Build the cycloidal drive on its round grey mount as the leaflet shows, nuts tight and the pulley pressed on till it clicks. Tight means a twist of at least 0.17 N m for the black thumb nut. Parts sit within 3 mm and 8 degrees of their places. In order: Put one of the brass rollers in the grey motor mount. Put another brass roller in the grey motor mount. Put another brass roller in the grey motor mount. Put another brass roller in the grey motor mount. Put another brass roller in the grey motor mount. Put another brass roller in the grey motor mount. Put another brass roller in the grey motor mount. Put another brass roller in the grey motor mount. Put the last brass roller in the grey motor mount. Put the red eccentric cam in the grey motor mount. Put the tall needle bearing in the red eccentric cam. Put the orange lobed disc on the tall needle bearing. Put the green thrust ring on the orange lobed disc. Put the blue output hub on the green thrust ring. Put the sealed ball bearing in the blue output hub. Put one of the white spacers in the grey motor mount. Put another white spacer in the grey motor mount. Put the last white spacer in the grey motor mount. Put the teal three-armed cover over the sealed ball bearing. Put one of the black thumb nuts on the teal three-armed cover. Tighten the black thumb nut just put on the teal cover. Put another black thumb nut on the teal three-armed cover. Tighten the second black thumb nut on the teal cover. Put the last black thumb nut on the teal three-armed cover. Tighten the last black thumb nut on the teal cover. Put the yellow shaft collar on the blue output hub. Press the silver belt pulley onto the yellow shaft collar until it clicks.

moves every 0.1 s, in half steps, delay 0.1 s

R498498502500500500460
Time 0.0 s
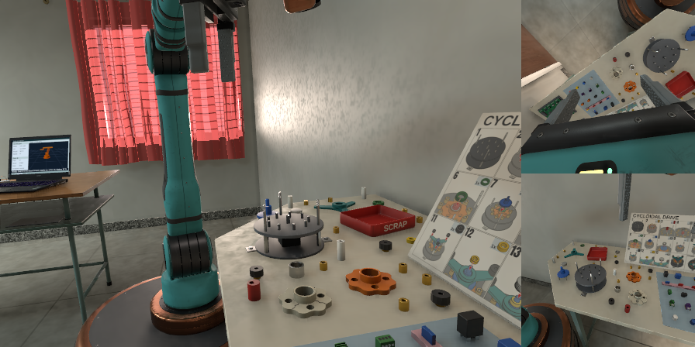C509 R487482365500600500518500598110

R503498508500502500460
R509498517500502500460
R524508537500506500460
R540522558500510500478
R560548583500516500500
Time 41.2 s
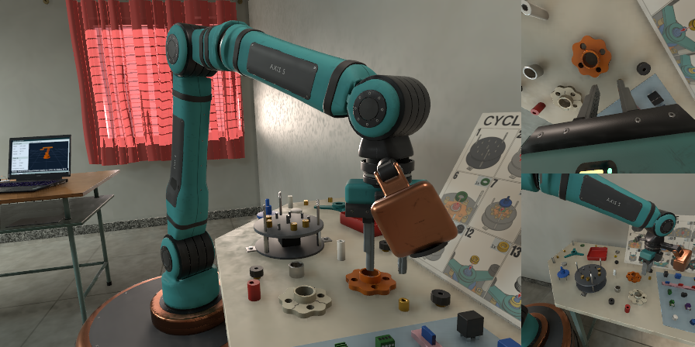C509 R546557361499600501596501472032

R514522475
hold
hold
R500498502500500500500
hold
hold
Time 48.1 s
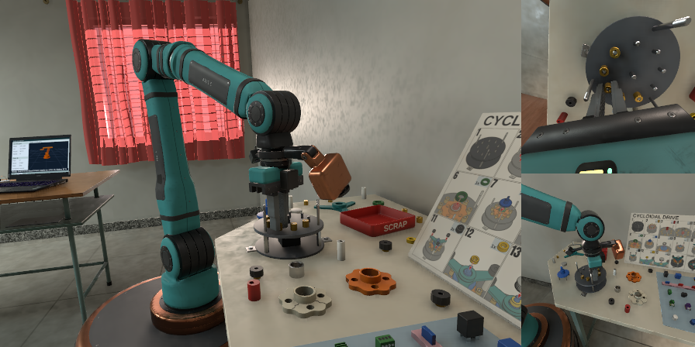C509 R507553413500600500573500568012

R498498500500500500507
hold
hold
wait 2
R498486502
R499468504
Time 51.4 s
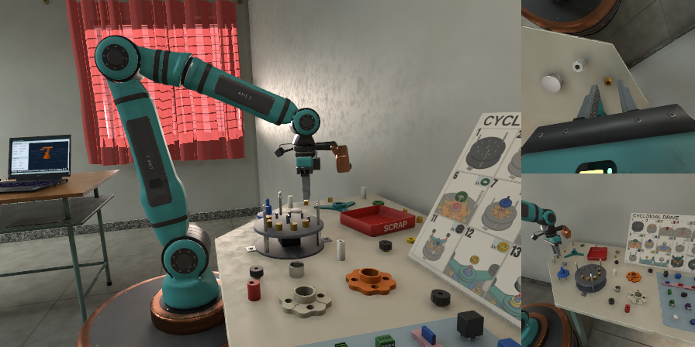C509 R533561504500600500519500598032

R492524503
R494524501
R496518501
hold
hold
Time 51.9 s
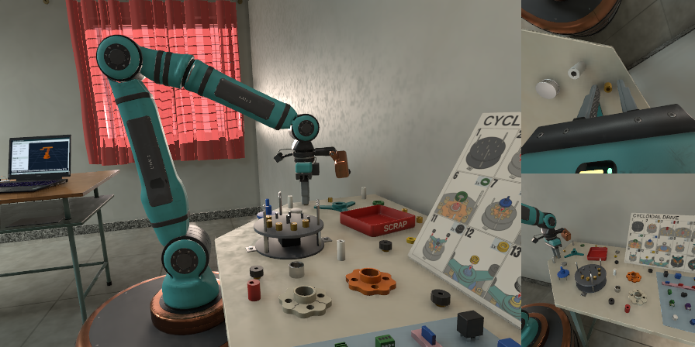C509 R532565504500600500519500598032

hold
R498498500500500500467
hold
hold
hold
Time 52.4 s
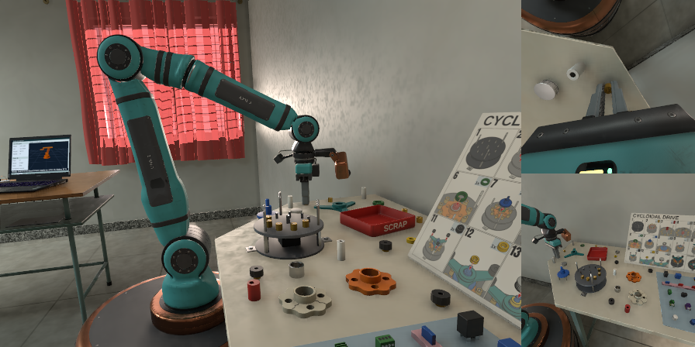C509 R532566504500600500519500598012

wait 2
R498486498
R495468495500498500500
R486438478500496500500
R474412454500490500500
R451402423500484500500
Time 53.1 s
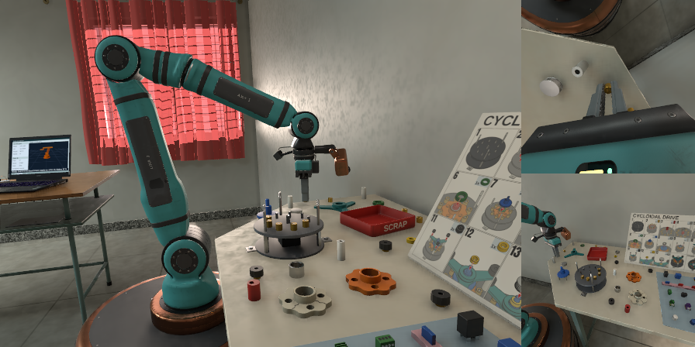C509 R531560502500600500518500598012

R427406401500478500500
R408430387498474500500
R398458385498470500500
R399480389496466501500
R405492394496464501500
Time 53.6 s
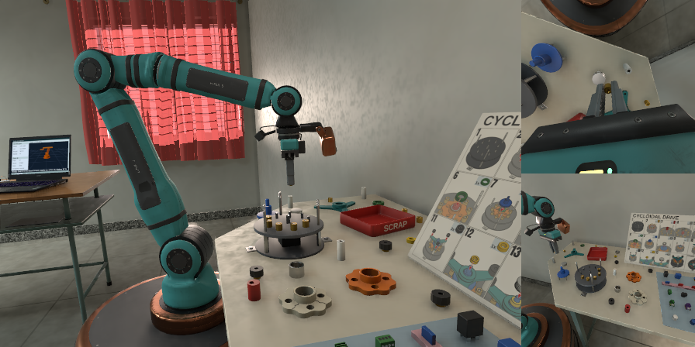C509 R515544482500600501500499600012

R416496396496462501500
R432500394498466502500
R445500389498468502500
R462502383498470502500
R489500372496470503500
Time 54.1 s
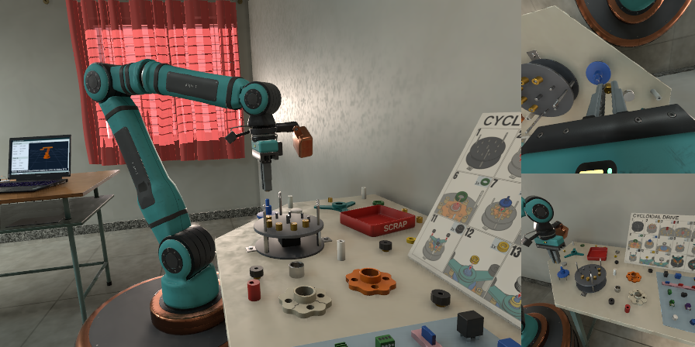C509 R500544459501600501476499597012

R516502366496472503500
R537506378498476502500
R543514404498482500500
R533520442
R519524470498494500500
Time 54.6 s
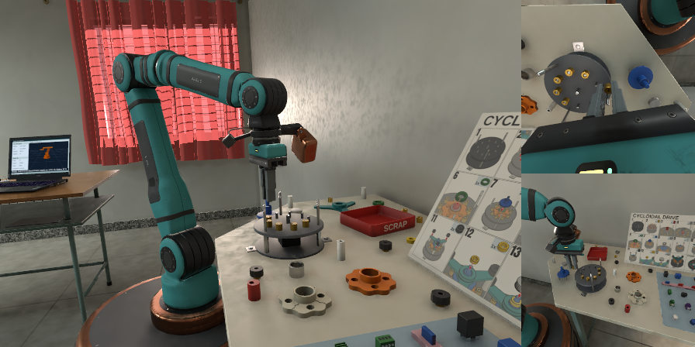C509 R505545436500600501459499591012

R508518489
hold
R500502500
hold
hold
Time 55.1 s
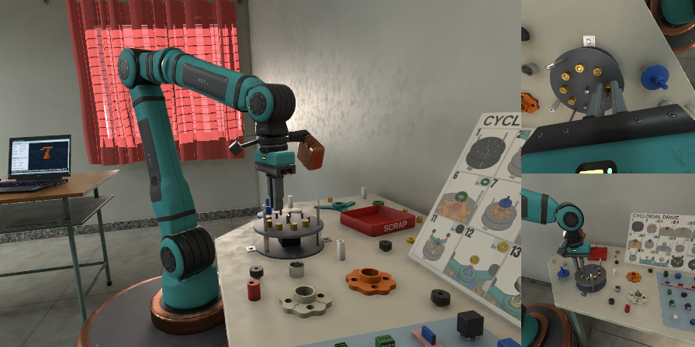C509 R506548433500600500458500591012

R498500500
R498504500
R498508500500500498500
R498510500
R498508500
R498506502
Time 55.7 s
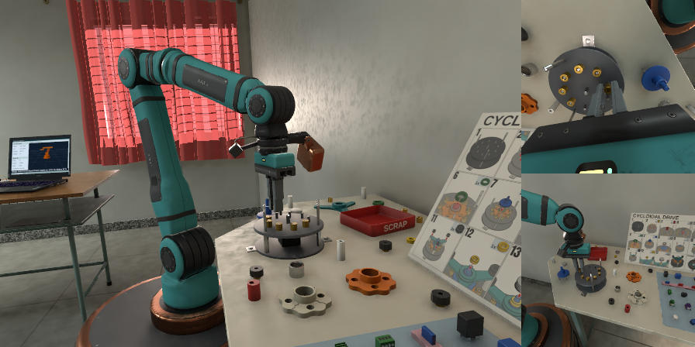C509 R506549433500600500458500591012

hold
R500502500
R500502498
R500506500
R498510500
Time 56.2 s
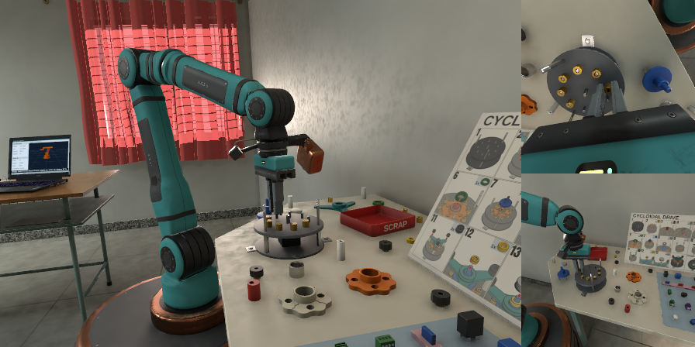C509 R506551433500600500458500591012

R498512500
R498512500
R498508500
hold
hold
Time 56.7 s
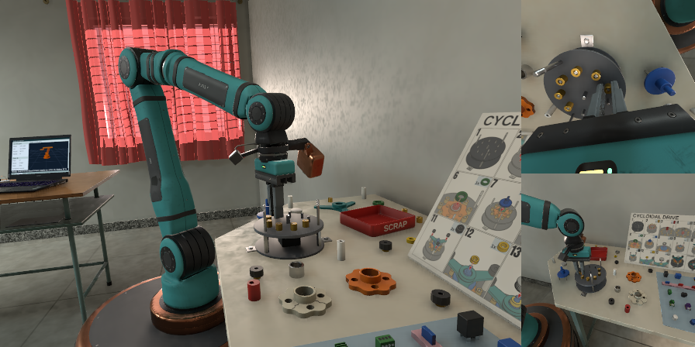C509 R506553433500600500458500591012

hold
hold
R498498500500500500510
R498498500500500500507
hold
hold
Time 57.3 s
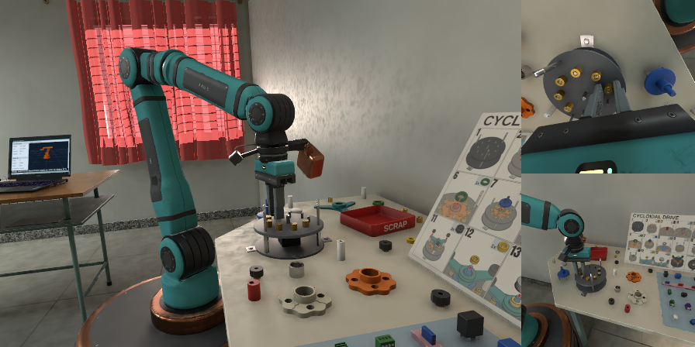C509 R506553433500600500458500591019

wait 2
R498486502
R500470500
R512450496500494500500
R529440489500488500500
R560450480500476500500
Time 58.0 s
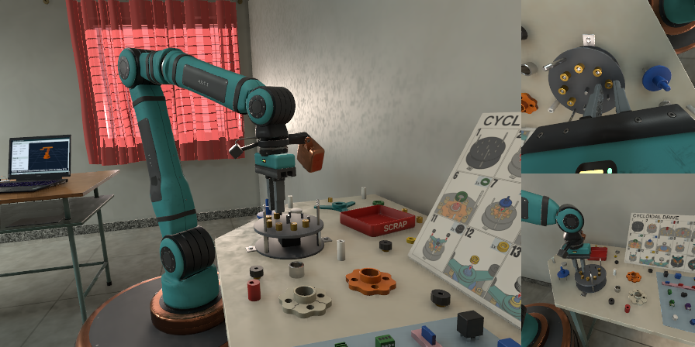C509 R508547432500600500455500589019

R591468473500464500513
R626488477500448500500
R652496487500436500500
R666498509500428500500
R669498527500422500500
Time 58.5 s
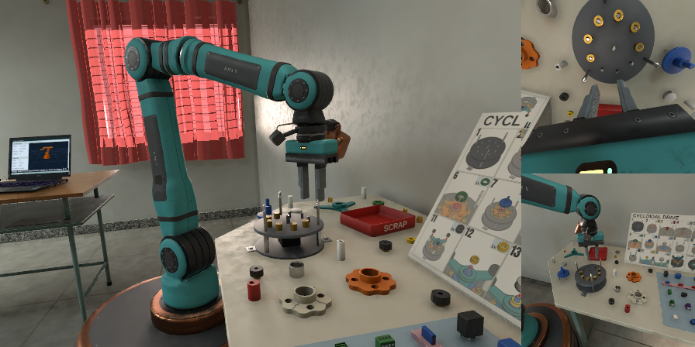C509 R534543429500600500426500567032

R668498545502420498500
R666502558502418498500
R665508564502420498500
R661518567500422500500
R656532561500428500500
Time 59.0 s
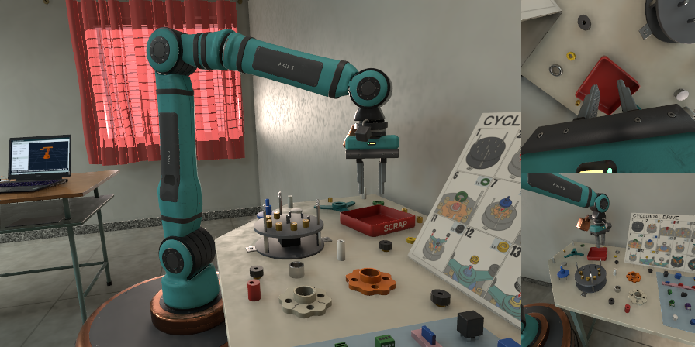C509 R569544440499600500401499516032

R647544555500438498500
R623554543502452498500
R592560529502466498500
R556556517502480498500
R528548510500490498500
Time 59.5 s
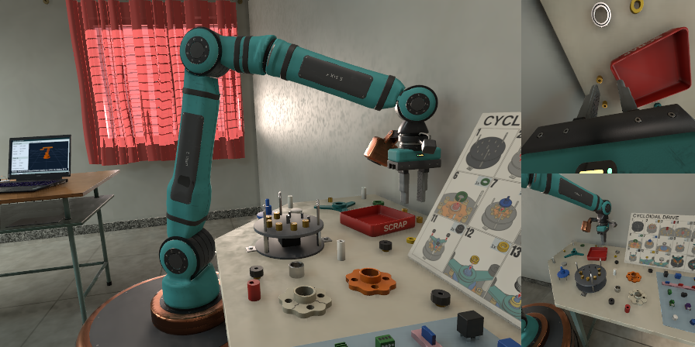C509 R593556448499600500402499482032

R509532505500496498500
R502520502
hold
R498504500
hold
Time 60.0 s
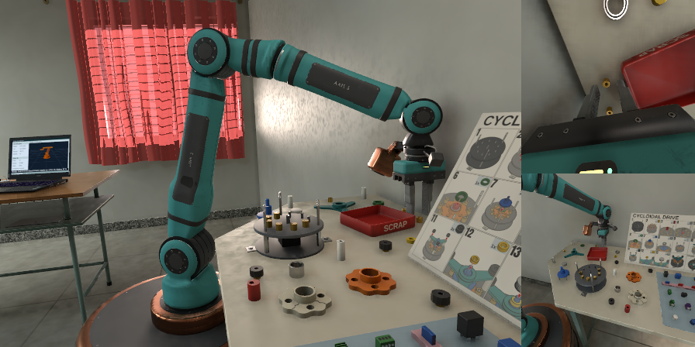C509 R595560449500600500402500480032

hold
hold
R498506500
R496516501
R496526501
R498526500
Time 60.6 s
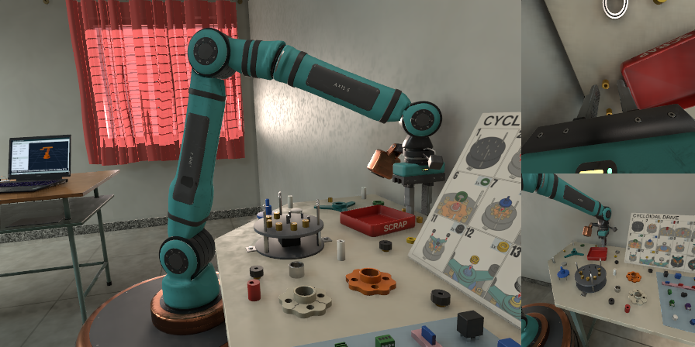C509 R594563449500600500402500480032

R498518500
hold
hold
R498498500500500500490
hold
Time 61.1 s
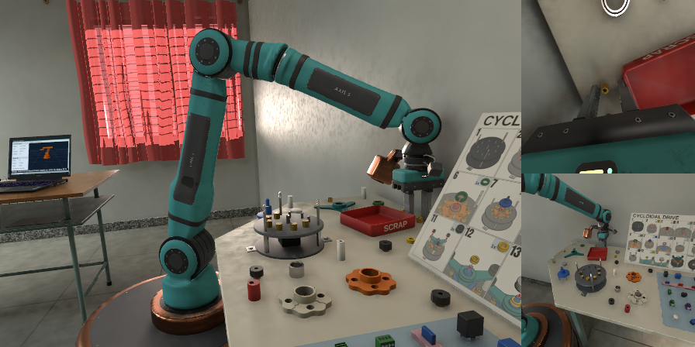C509 R594566449500600500402500480024

hold
hold
R500498502500500500477
hold
hold
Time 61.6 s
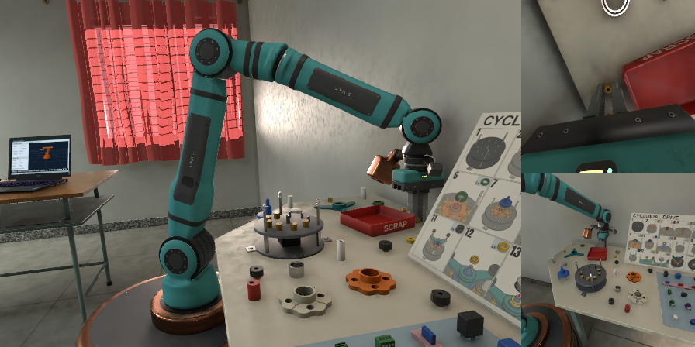C509 R594566449500600500402500480013

R498498500
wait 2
R498492500
R498484502
R498470502
R498456500
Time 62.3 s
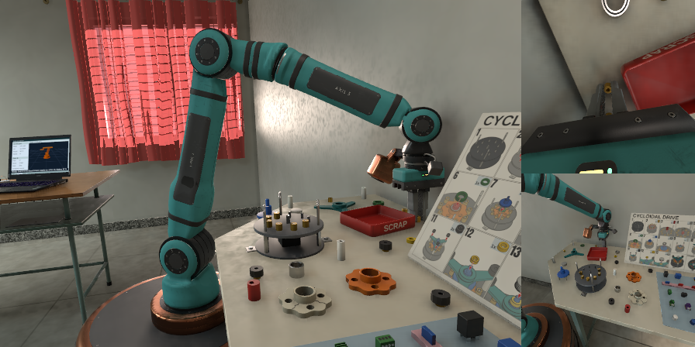C509 R594564449500600500402500480012

R487440496
R472428490
R442428483
R414436472
R382452461
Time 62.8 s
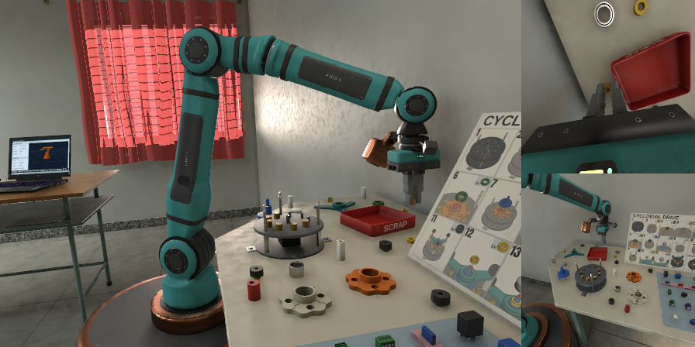C509 R587551446500600500402500480012

R358466452
R343480447
R337490446
R337496444
R337498446
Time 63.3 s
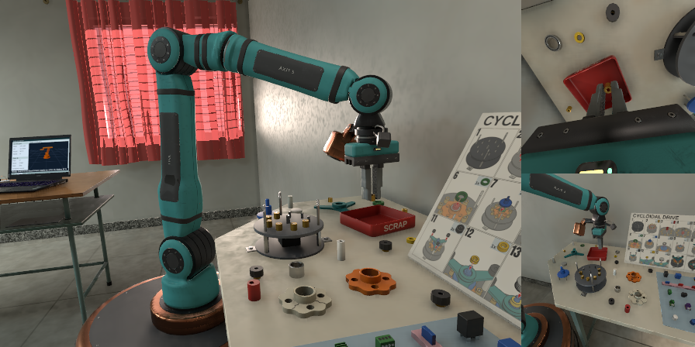C509 R556547435501600501402501480012

R343498447
R352498451
R378498459
R406500469
R440504481
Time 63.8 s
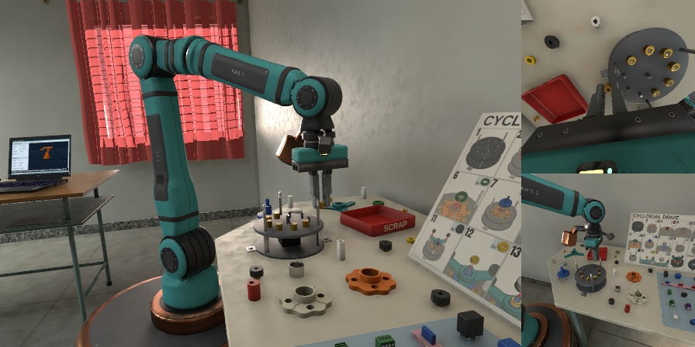C509 R528547425501600501402501480012

R468508489
R487508496
R496504499
hold
hold
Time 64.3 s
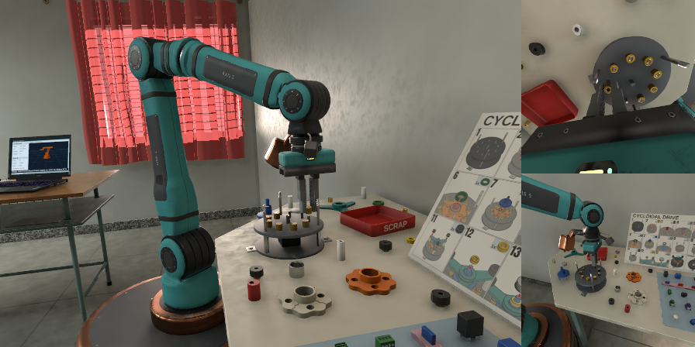C509 R524548424500600500402500480012

hold
R498502500
R498506498
R498508498
R498508500
R498506502
R496504503
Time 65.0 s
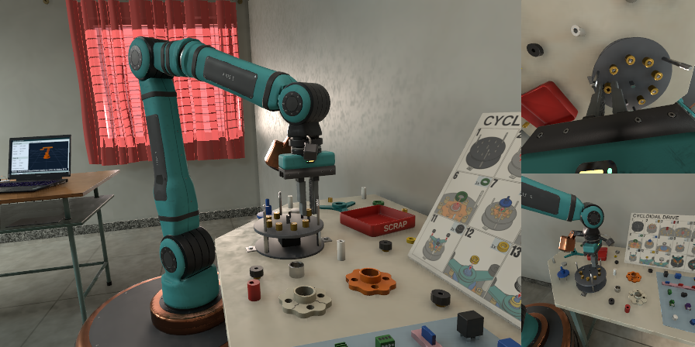C509 R523550423500600500402500480012

R498502502
R500504502
R500508502
R500510500
R498510500
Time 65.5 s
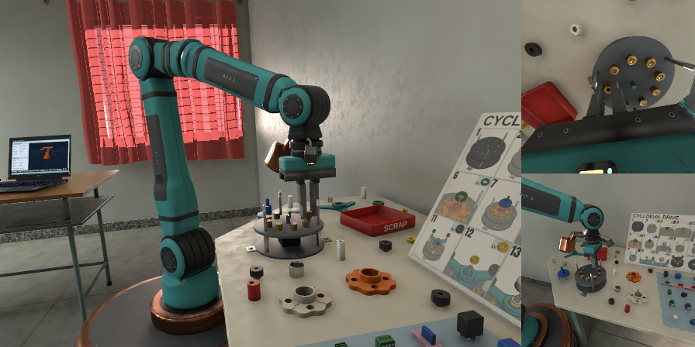C509 R524551424500600500402500480012

R498512500
R498510500
hold
R498500500
hold
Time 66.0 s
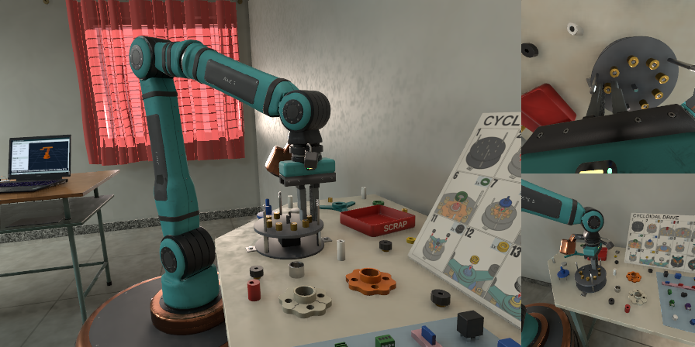C509 R524553424500600500402500480012

hold
R498498500500500500510
R498498500500500500507
hold
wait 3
R498486502
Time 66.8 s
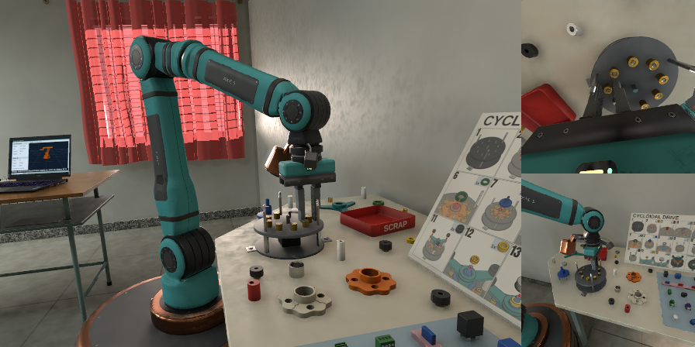C509 R524553424500600500402500480019

R500472502
R510464509500498500500
R523466516498494500500
R550478532496486499500
R575486546491480497513
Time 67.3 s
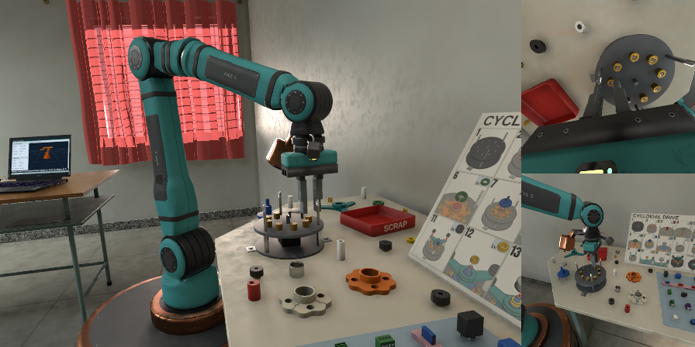C509 R527548426500600499403500477019

R604494564487472496500
R626498574485464494500
R642498584482454491500
R648498587480448489500
R648498589479444485500
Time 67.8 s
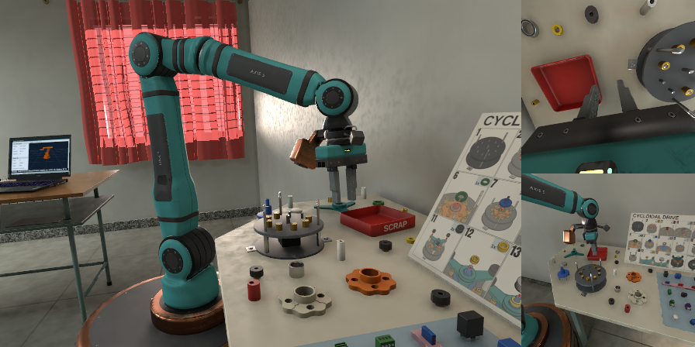C509 R553547441505599488412499452032

R651498591481444483500
R651510591483448483500
R647526589485452484500
R633548581490460486500
R615562568492468487500
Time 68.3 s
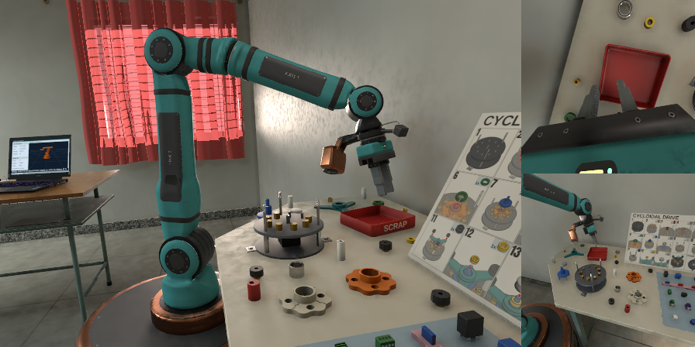C509 R583551459521596481435499424032

R583558551494478489500
R556544535496484490500
R528524520
hold
R502502502
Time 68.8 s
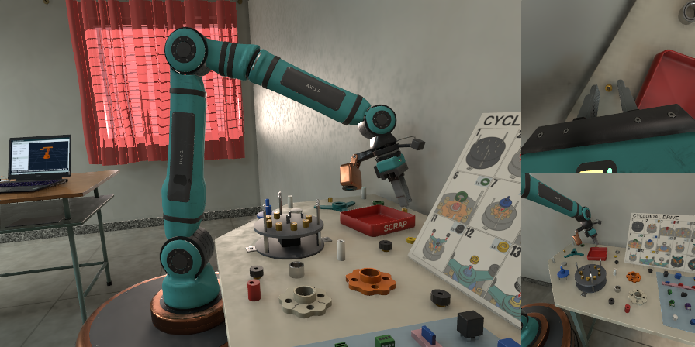C509 R595560466528594481444500417032

hold
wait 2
R498502500
R498508500
R498516498
R498524498
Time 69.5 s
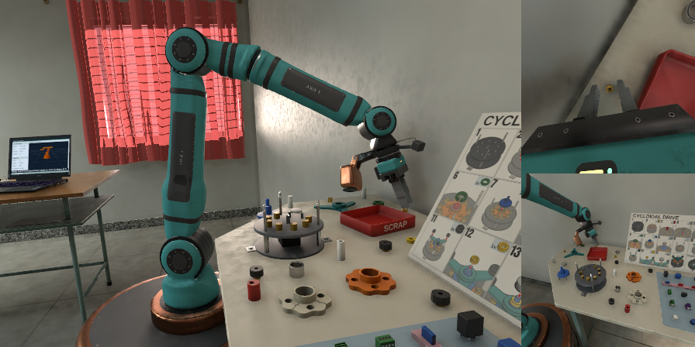C509 R595561466528594481444500417032

R498524498
R498518500
R498510500
R498502500
hold
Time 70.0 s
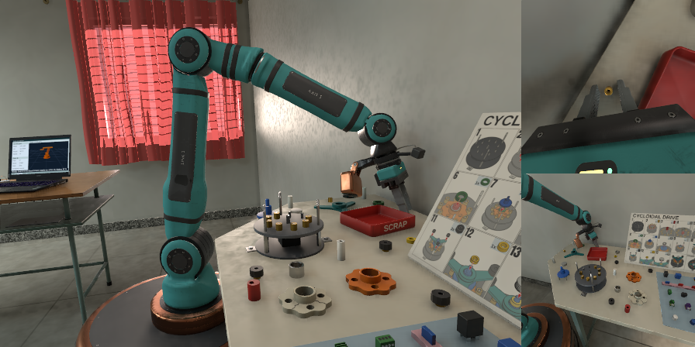C509 R595565466528594481444500417032

R498498500500500500467
hold
hold
hold
hold
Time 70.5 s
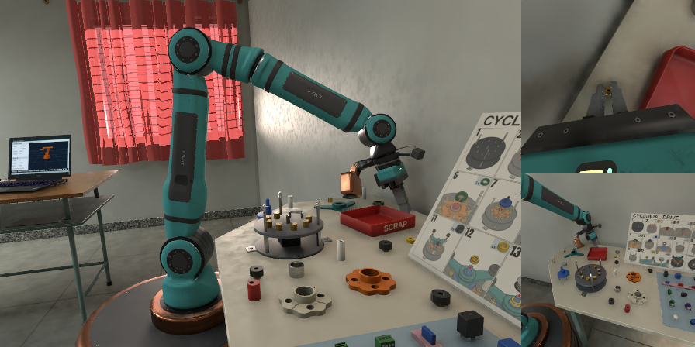C509 R595565466528594481444500417013

hold
R496484501500502500500
R491468497500504500500
R474438488500518500500
R449418476500534500500
R416410457500560500500
R385420442500582500500
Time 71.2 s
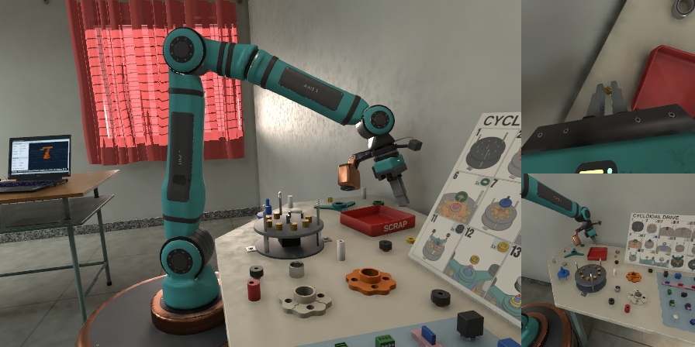C509 R590556464526594478434500425013

R358446428500598500500
R343472421498606500500
R332490418498610502500
R330496419498612502500
R329498421500612502500
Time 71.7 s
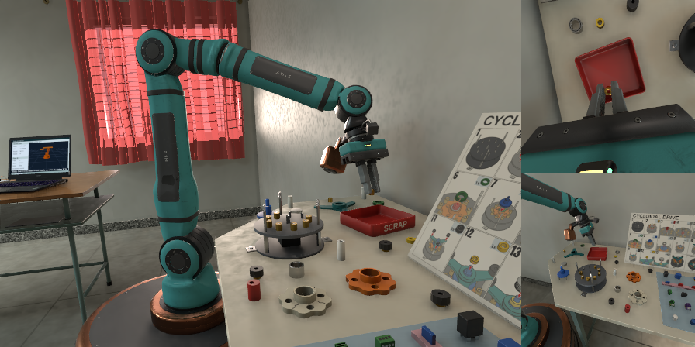C509 R561547449506594467401501486013

R331498424500612502500
R341498431498606502500
R356500439498600502500
R387498452498580502500
R417500465500560502500
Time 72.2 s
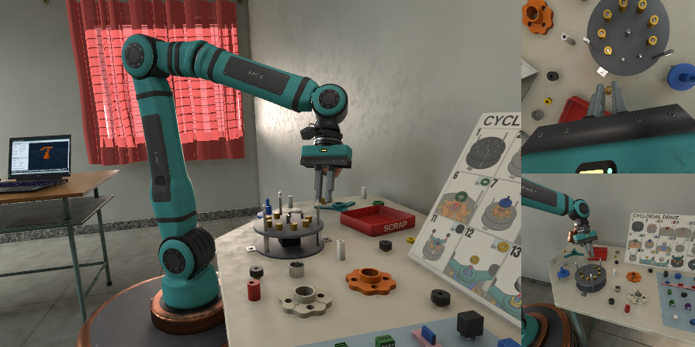C509 R528547434481594473419501559013

R450502480500536502500
R474506490
hold
hold
hold
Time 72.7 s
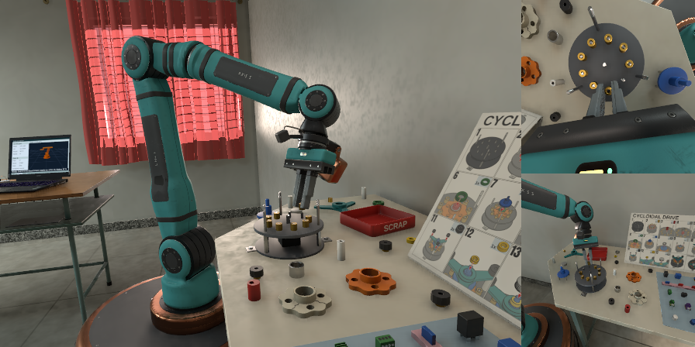C509 R520548430475594478433500574013

hold
R498500500
R498504498
R496508499
R496508499
R498508500
R498504502
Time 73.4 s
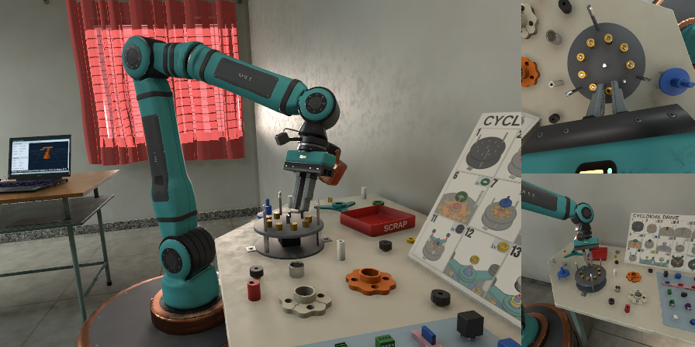C509 R520549430475594478433500574013

R501504504
R502506502
R502508500
R498508498
R496510501
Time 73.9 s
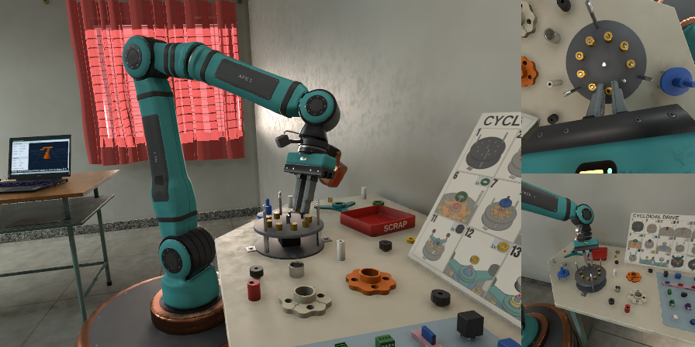C509 R520550430474594478433500574013

R496512501
R496512501
hold
hold
R498500500
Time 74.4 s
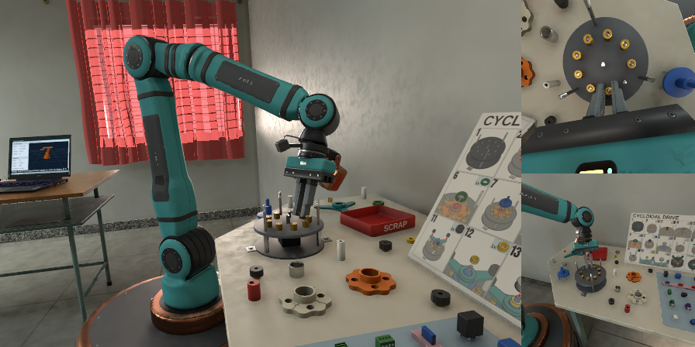C509 R520553430475594478433500574013

hold
hold
R498500500500500500510
R498500500500500500507
hold
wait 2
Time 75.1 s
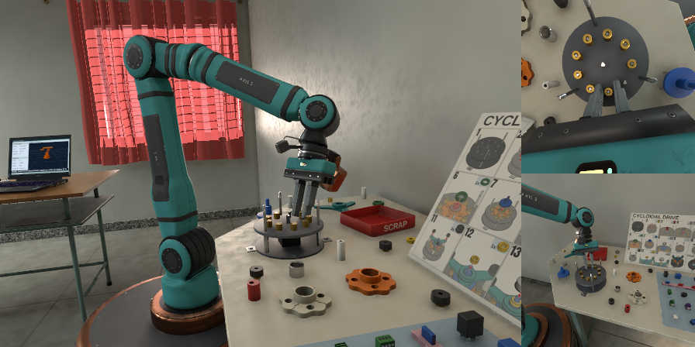C509 R520553430475594478433500574020

hold
R498484500
R498474502
R502466512
R508470525502502498500
R519478552503504495500
R531488580507508493513
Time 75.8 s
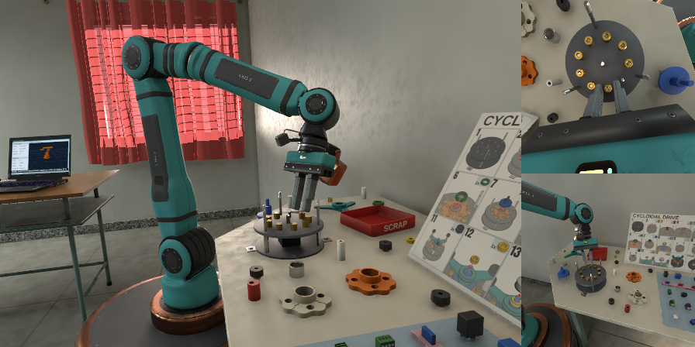C509 R521548432475594478434500575020

R545494614509510490500
R558498640512512488500
R565500658514516484500
R568500665515518481500
R568500669515522479500
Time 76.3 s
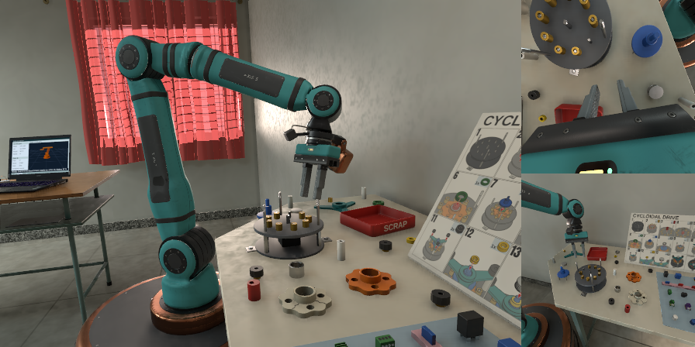C509 R531548458481597486440500580033

R570502669515522477500
R570512669515520479500
R567526663513518480500
R561546650512514484500
R552562629510512486500
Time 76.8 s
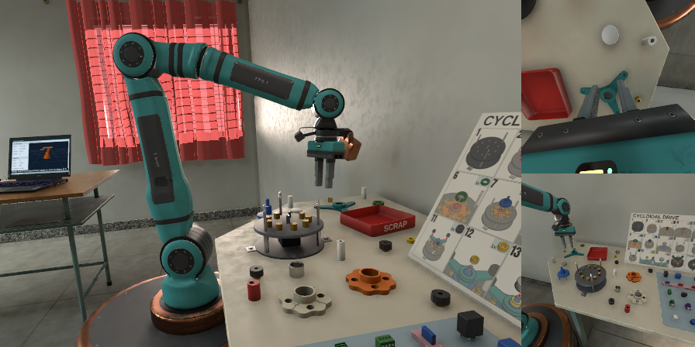C509 R546550492494600495452501588033

R538560597508508489500
R525546565
R512524535
R505510515
hold
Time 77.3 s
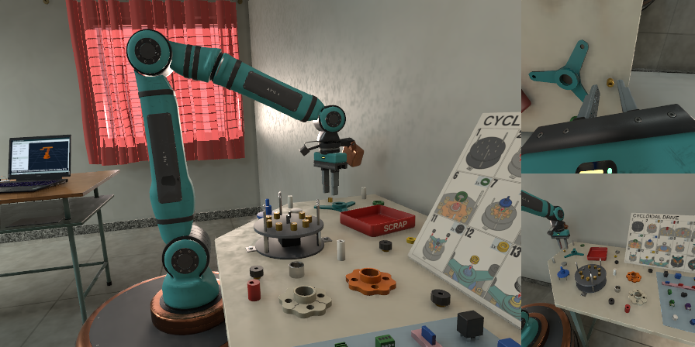C509 R553560509499600499456500590033

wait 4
R498498498
hold
hold
R496508499
R496518499
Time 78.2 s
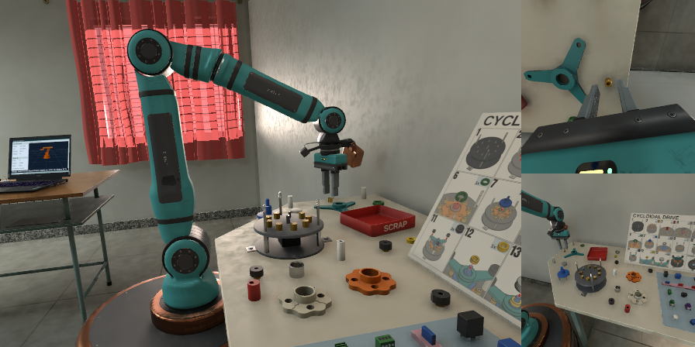C509 R553561509500600500456500590033

R496526501
R498528500
R498518500
hold
hold
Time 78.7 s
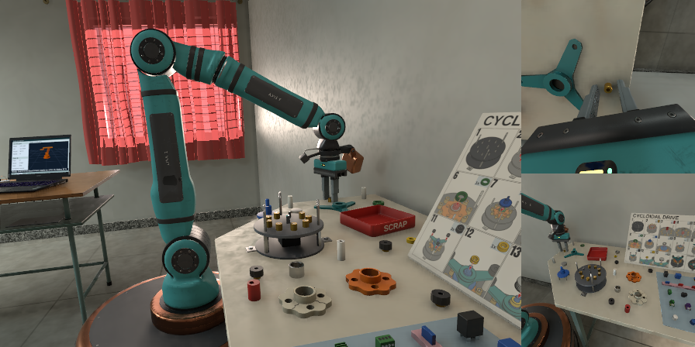C509 R552566509499600500456500590033

R498498500502500498467
hold
hold
R498498500500500500500
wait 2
R498486498
